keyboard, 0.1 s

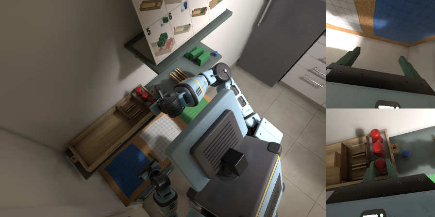R -92 833 452, -50 70 51, 71 0 70, 29. L -169 1122 196, -58 57 58, -70 1 -71, 110. Base. Camera 1978, -4 90 44, 100 4 0

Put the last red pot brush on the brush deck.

R> z15
